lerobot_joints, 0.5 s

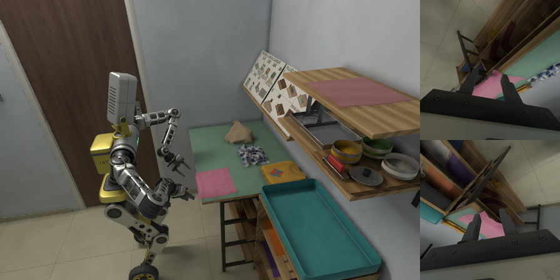R joints 80 62 -124 140 8 -62 42, 360 -183 801, 62 15 -77, -73 47 -50, 41. L joints 88 25 -128 133 20 -77 65, 361 63 801, 62 -16 -77, 73 47 49, 50. Torso joints 366. Base. Camera 359 -1208 1826, 12 84 -53, 99 -17 -5
{"right_j1.pos": 80.3, "right_j2.pos": 61.6, "right_j3.pos": -124.4, "right_j4.pos": 139.5, "right_j5.pos": 8.1, "right_j6.pos": -62.5, "right_j7.pos": 42.1, "right_grip.pos": 37, "left_j1.pos": 88.1, "left_j2.pos": 24.6, "left_j3.pos": -128.3, "left_j4.pos": 132.6, "left_j5.pos": 20.0, "left_j6.pos": -77.0, "left_j7.pos": 65.3, "left_grip.pos": 46, "t1.pos": 366.2, "forward.pos": 0.0, "left.pos": 0.0, "turn_left.pos": 0.0}

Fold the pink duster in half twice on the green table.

{"right_j1.pos": 70.0, "right_j2.pos": 63.7, "right_j3.pos": -124.8, "right_j4.pos": 137.4, "right_j5.pos": -17.8, "right_j6.pos": -62.5, "right_j7.pos": 36.8, "right_grip.pos": 40, "left_j1.pos": 79.9, "left_j2.pos": 25.4, "left_j3.pos": -132.5, "left_j4.pos": 131.8, "left_j5.pos": -1.9, "left_j6.pos": -85.6, "left_j7.pos": 54.4, "left_grip.pos": 48, "t1.pos": 366.4, "forward.pos": 0.2, "left.pos": 0.0, "turn_left.pos": 0.0}
